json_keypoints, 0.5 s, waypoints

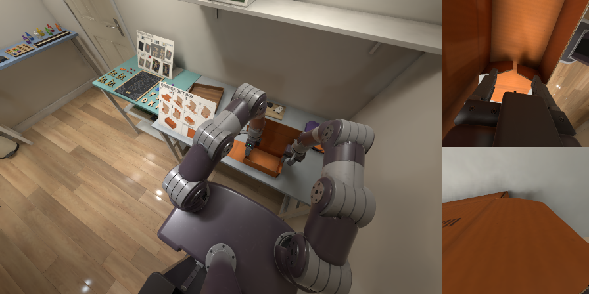R 502 -118 87, 0 1 -100, 5 -100 -1, 36. L 479 104 82, -1 0 -100, -100 -5 1, 75. Base. Camera -3 33 857, 45 25 -86, 49 -87 0
{"right": {"points": [501.8, -119.1, 206.9, 500.5, -89.7, 87.2, 503.3, -145.6, 86.5]}, "left": {"points": [479.7, 104.7, 202.4, 431.6, 102.0, 82.8, 526.0, 106.9, 82.1]}, "base": [0.0, 0.0, 0.000]}

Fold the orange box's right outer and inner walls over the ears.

{"right": {"points": [502.3, -117.5, 199.0, 501.3, -89.7, 79.0, 504.0, -145.3, 79.0]}, "left": {"points": [478.5, 128.5, 229.2, 439.9, 121.4, 109.5, 515.4, 137.2, 109.0]}, "base": [0.1, 0.0, 0.000]}
